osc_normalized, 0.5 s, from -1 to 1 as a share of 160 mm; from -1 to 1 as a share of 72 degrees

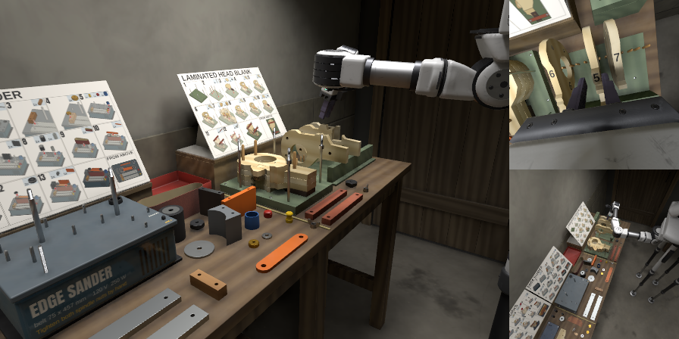R 799 -230 1003, 33 1 -94, 3 -100 -1, 28. Base. Camera 110 920 1248, 64 -69 -33, -74 -67 -2

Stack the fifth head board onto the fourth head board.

[0.003, -0.019, -0.057, 0.001, 0.000, 0.006, 0.49, 0.000, 0.000, 0.000]
